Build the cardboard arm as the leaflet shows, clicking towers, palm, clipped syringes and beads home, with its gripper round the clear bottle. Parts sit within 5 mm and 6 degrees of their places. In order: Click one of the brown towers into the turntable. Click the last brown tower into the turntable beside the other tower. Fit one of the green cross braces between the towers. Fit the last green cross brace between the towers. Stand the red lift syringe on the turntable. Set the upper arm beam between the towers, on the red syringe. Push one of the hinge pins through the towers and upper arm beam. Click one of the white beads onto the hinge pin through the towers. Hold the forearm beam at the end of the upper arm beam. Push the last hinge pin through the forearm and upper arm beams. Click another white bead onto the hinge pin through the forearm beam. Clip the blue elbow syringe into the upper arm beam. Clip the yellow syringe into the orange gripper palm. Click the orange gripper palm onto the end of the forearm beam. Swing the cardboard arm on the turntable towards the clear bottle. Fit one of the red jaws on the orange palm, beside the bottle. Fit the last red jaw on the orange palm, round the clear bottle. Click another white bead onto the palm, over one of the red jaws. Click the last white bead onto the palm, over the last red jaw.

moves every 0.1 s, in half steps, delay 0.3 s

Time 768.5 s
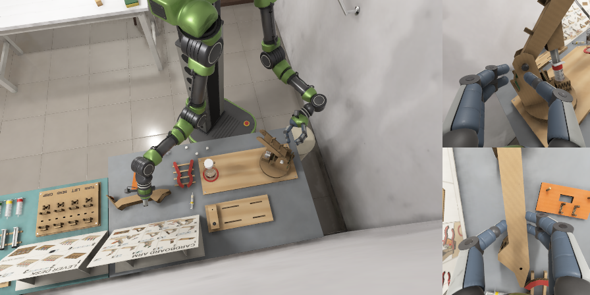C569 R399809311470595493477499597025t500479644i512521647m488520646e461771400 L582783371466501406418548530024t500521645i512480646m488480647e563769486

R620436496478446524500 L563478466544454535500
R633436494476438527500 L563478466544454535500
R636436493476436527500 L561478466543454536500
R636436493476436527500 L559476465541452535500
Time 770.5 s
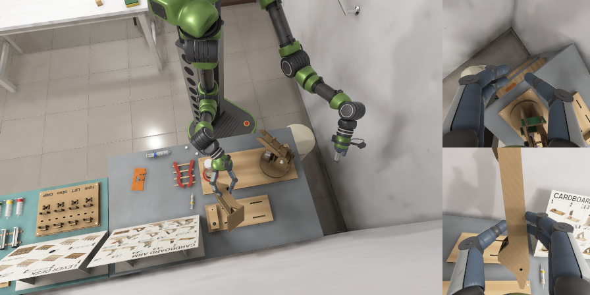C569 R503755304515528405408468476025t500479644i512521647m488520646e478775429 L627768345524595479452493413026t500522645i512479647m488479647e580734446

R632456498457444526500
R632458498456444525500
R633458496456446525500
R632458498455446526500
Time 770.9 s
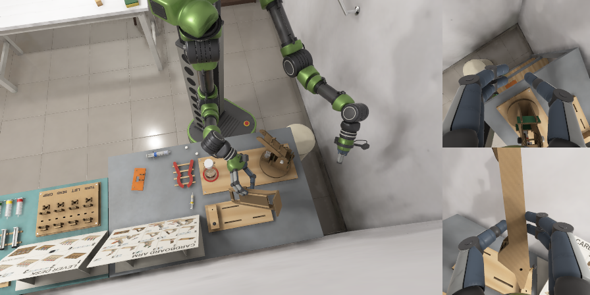C569 R526747304543510410426447458025t500479644i512521647m488520646e478775421 L627767345523595482455494411026t500522645i512479647m488479647e580732445

R630458497455446526500
R627456497455446526500
R626452495453446525500
R617452496454450523500
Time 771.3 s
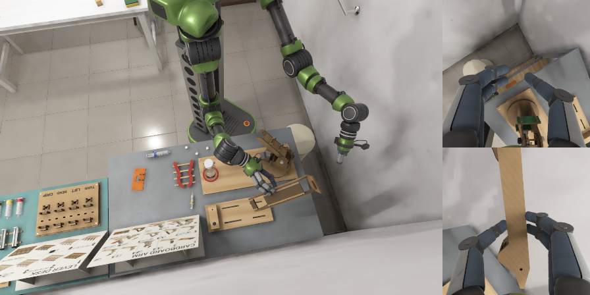C569 R549740304569497427450426456025t500479644i512521647m488520646e482774408 L627767345524595482455494411026t500522645i512479647m488479647e580732445

R581466498468466517500
R541480502483482509500
hold
hold
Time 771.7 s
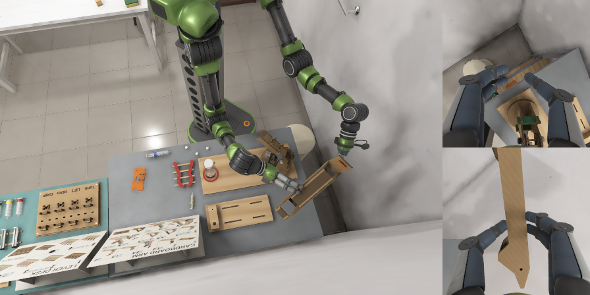C569 R570733303587492451472410466025t500479644i512521647m488520646e490769392 L627768344524595482455494411026t500522645i512479647m488479647e580732445

hold
R499498501
B499499496
B497496484
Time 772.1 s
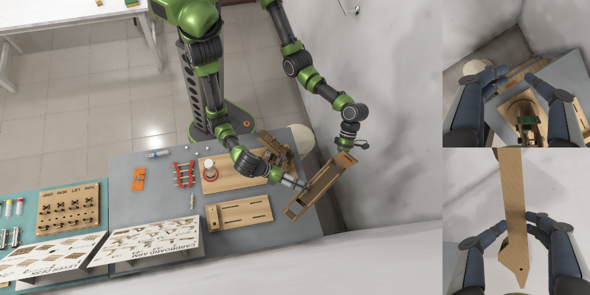C569 R571732303588492454475409467025t500479644i512521647m488520646e491768391 L627767345524595482455494411026t500522645i512479647m488479647e580732445

B493492468
Rt500527488i500473488 B489488454
B487486443
B485484435
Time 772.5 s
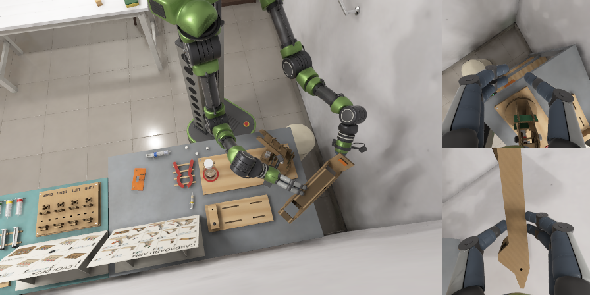C569 R561733299586492450473409468025t500479644i512521647m488520646e484768390 L619768338522596480450494413026t500522645i512479647m488479647e576732440

B484484433
B485484435
B487486442
B489489453
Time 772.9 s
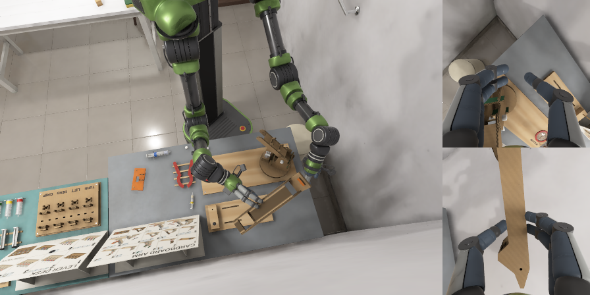C569 R515733288575492434467409474025t500479644i512521647m488520646e458768392 L579768315519595477435494424026t500522645i512479647m488479647e558732424

B493492467
B497496483
B500497491
B503494482
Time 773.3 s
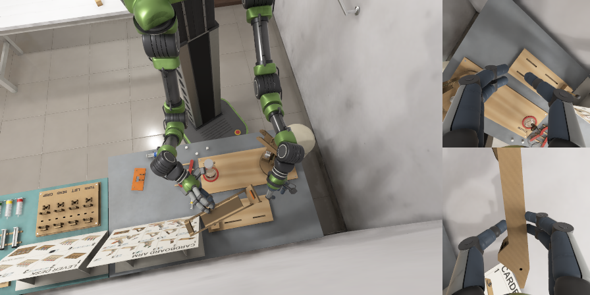C569 R480732286565492424464409479025t500479644i512521647m488520646e439768397 L548767303515595474424495435026t500522645i512479647m488479647e542732413

B506487466
B507481452
B508477441
B509475434
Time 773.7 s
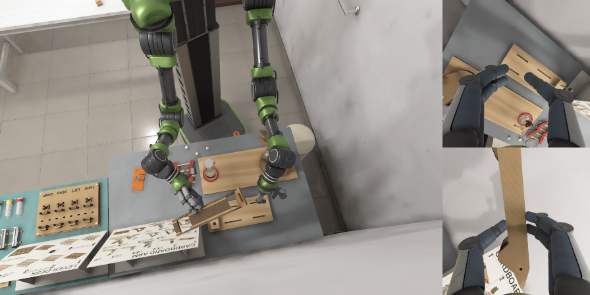C569 R468732284560492420463409482025t500479644i512521647m488520646e432768397 L536767297513595473420493440026t500522645i512479647m488479647e536732407

B509474433
B508475436
B507479443
B506484455
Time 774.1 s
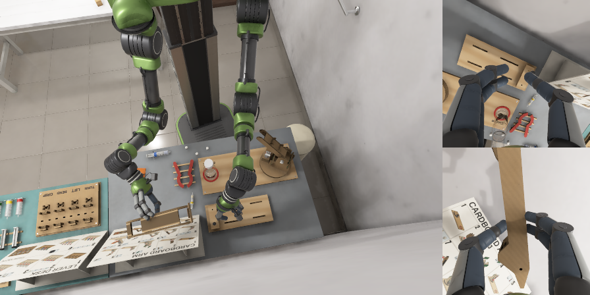C569 R427733279545492411460409488025t500479644i512521647m488520646e415768397 L496768281509595472411494454026t500522645i512479647m488479647e520732392

B505489469
B502494485
Rm500474488
hold
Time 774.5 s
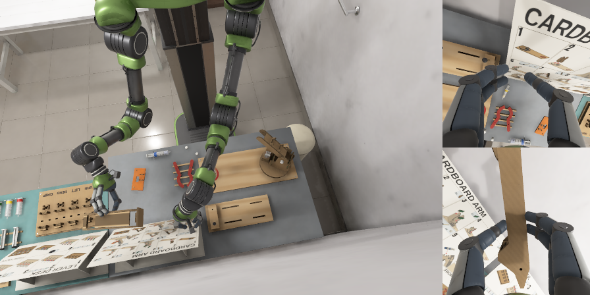C569 R388733283530492405459409494025t500479644i512521647m488520646e394768402 L457767273504595470405495469026t500522645i512479647m488479647e495732377

hold
hold
hold
L532520510507482504500
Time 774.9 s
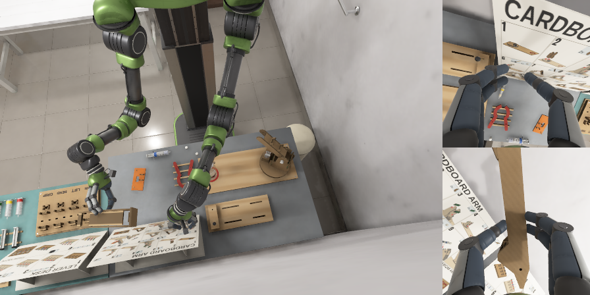C569 R388732284529492405459409495025t500479644i512521647m488520646e393768402 L457767273503595470405494470026t500522645i512479647m488479647e495732377

L566542517512464508500
L593558525519450512500
R507496504 L598560529520446513500
L598560526523446513500
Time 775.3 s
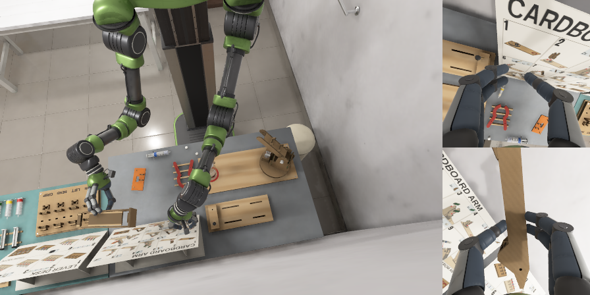C569 R387733283529492405459409495025t500479644i512521647m488520646e393768402 L460771274504596474408494462026t500522645i512479647m488479647e496735378

L590564523525448512500
L577566508526448510500
L562566497524452509500
L539546495517466505500
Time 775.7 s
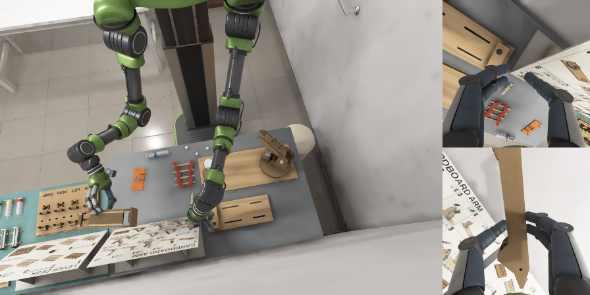C569 R388732284529492405459409495025t500479644i512521647m488520646e393768402 L477781278503599488425494434026t500522645i512479647m488479647e503741381

hold
L507506501
hold
hold
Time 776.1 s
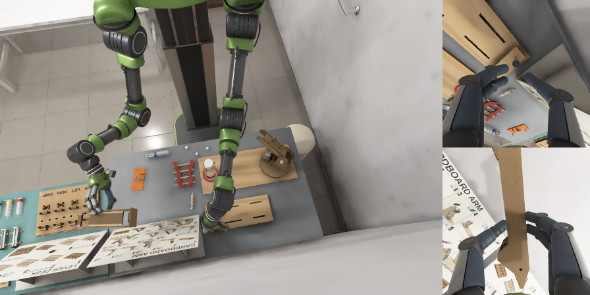C569 R387733283529492405459409495025t500479644i512521647m488520646e393768402 L484790278500600500441500419026t500522645i512479647m488479647e506738378

hold
hold
L503524500
L503548497
L503556497
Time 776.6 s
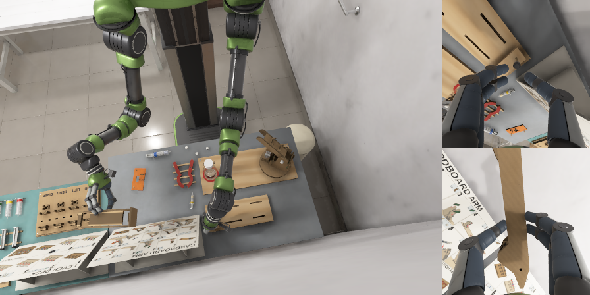C569 R387732284529492405459409495025t500479644i512521647m488520646e393768402 L485791278500600500442500419026t500522645i512479647m488479647e506738378

L504544498499500501500
L503524500
hold
hold
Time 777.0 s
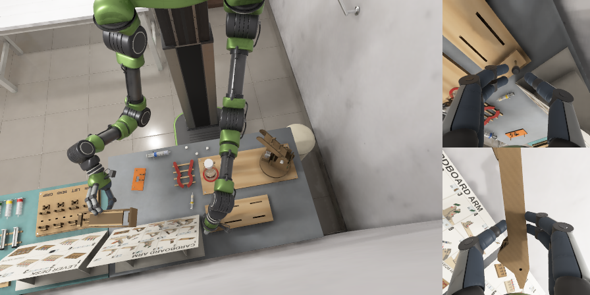C569 R387733283529492405459409495025t500479644i512521647m488520646e393768402 L485798277500600500442501419026t500522645i512479647m488479647e506736377

L502498504
hold
L502498504
hold
hold
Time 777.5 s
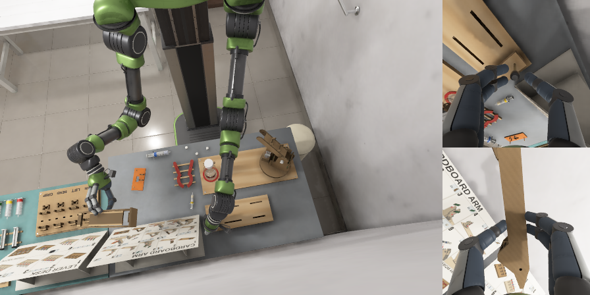C569 R387733283529492405459409495025t500479644i512521647m488520646e393768402 L485800277500600500442500419026t500522645i512479647m488479647e506736377

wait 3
Rt500527489
hold
hold
Lt500495500i500505500m500506500
hold
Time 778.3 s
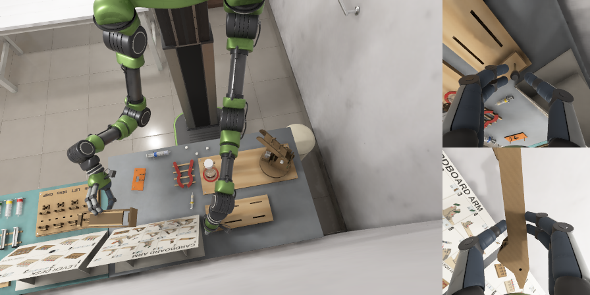C569 R387733283529492405459409495025t500478645i512521646m488520646e393768402 L485800277500600500442500419026t500522645i512479647m488479647e506736377

Lt500495500i500505500m500506500
Lt500495500i500505500m500506500
Lt500495500i500505500m500506500
Lt500495500i500505500m500506500
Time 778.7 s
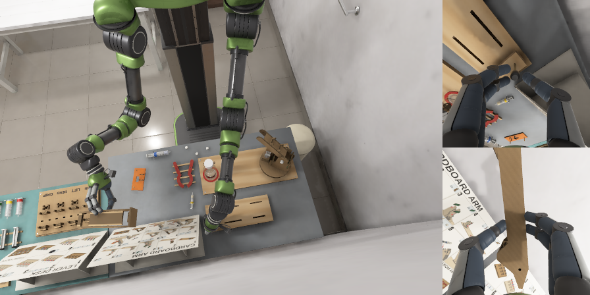C569 R387733283529492405459409495025t500478645i512520646m488519646e393768402 L485800277500600500442500419017t500518645i512484647m488484647e506736377

Lt500495500i500505500m500506500
Lt500499499i500501499m500502499
Lt500496498i500503498m500504498
L502498504t500492496i500506497m500506497
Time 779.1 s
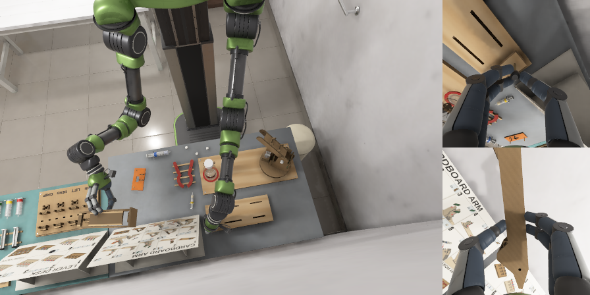C569 R387733283529492405459409495025t500478645i512520646m488519646e393768402 L485800277500600500442500419008t500514646i512488647m488489647e506736377

Lt500490496i500507497m500507497
hold
Lm500507497
Lt500492497i500507498
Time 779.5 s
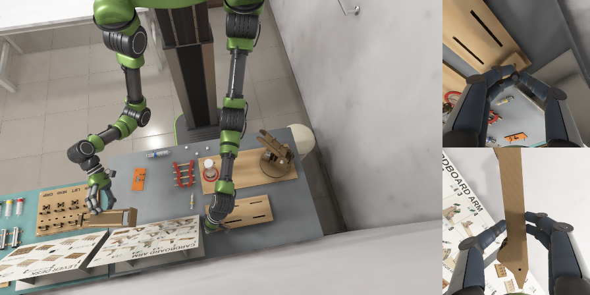C569 R387733283529492405459409495025t500478645i512520646m488519646e393768402 L485800277500600500442500419005t500512645i512489646m488490647e506737377

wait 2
L500476503
L500456503
L500438503
L506430505
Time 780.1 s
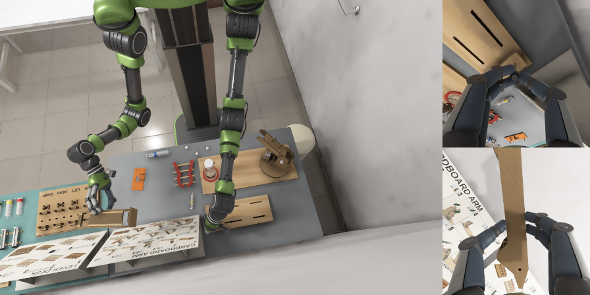C569 R387733283529492405459409495025t500478645i512520646m488519646e393768402 L485800277500600500442500419005t500512645i512489646m488491647e506737377

L523414516506504508500
L547400526511508518500
L566386528510514525500
L578380525504518531500
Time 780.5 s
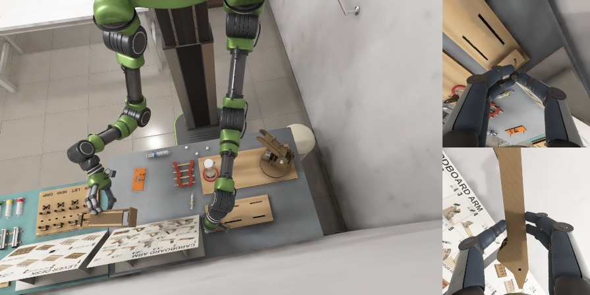C569 R387733283529492405459409495025t500478645i512520646m488519646e393768402 L485788277499600500441500419004t500511645i512489647m488492646e507737378

L586376519496520531500
L591376513489520533500
L598378508482518532500
L605384509478516534500
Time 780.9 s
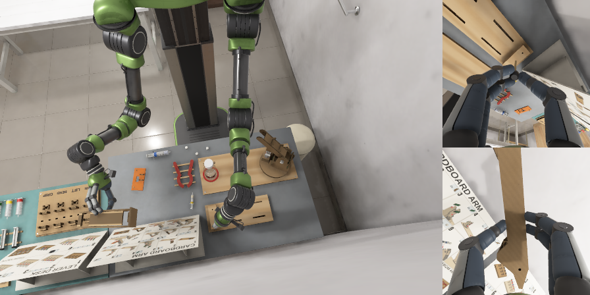C569 R387732283529492405459409495025t500478645i512520646m488519646e393768402 L495771281485599504436494423004t500511645i512489647m488492646e514737377

L613394516472516534500
L619404524468514536500
L622416538464514537500
L623432552459512539500
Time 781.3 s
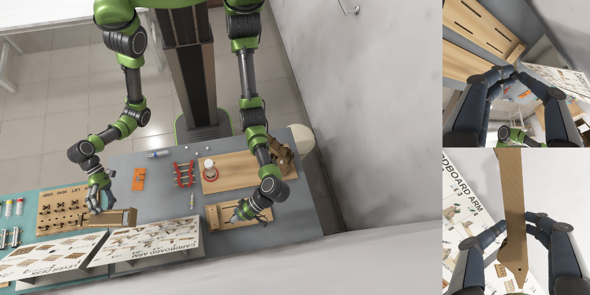C569 R387733283529492405459409495025t500478645i512520646m488519646e393768402 L511751282467594496431473432004t500511645i512489647m488492646e527735376

L615456570455512543500i500508497m500505498
L600480583453510546500
L572504590454508545500
L543522590455504543500
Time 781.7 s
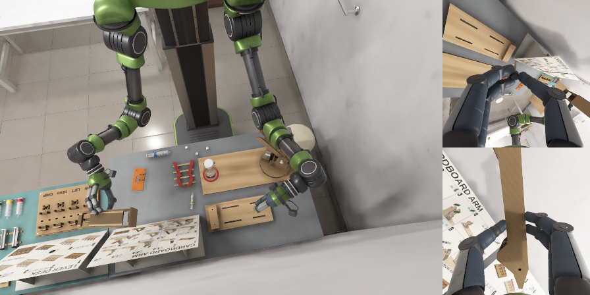C569 R388732283529492405459409495025t500478645i512520646m488519646e393768402 L533736289445580477437441449004t500511645i512489647m488492646e545739384

Rt500528487i500475489m500475488 L514536586458500540500
L492546580459494539500
L474554576461488537500
L465552571466484534500
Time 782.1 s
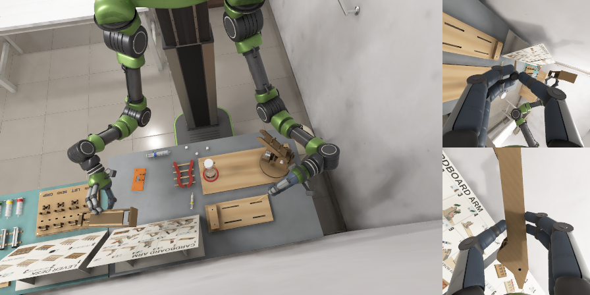C569 R388732284529492405459409495025t500478645i512520646m488519646e393768402 L543738304427555460453417471004t500511645i512489646m488492646e549752400

L471536552477488525500
L484518529
hold
hold
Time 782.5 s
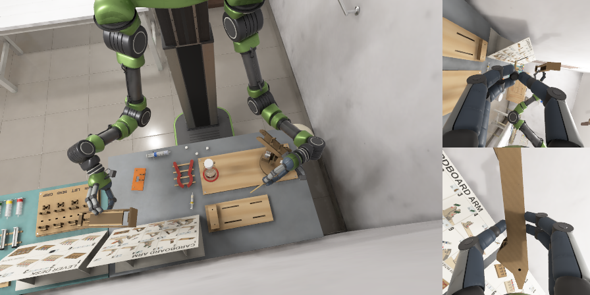C569 R388732284529492405459409495025t500478645i512520646m488519646e393768402 L538746315422531446472405486004t500511645i512489646m488492646e539765418

hold
hold
L500498503
hold
